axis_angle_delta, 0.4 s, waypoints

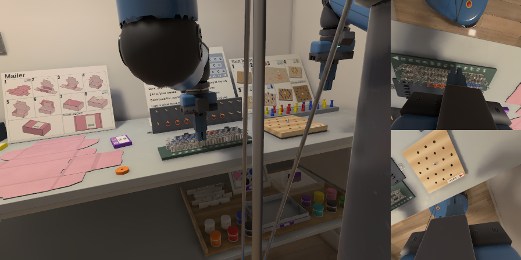R 435 -187 163, 14 0 -99, 0 -100 0, 2. L 379 186 53, 0 0 -100, -29 96 0, 3. Base. Camera -223 172 250, 96 5 -28, 2 -100 -8

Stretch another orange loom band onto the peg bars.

right position: 0.0 0.0 0.0; rotation: 0.40 0.91 -0.09 0.7; gripper: 0.6
left position: 0.1 -0.5 0.1; rotation: -0.50 0.20 0.84 0.2; gripper: 0.7
base: 0.0 0.0 0.0
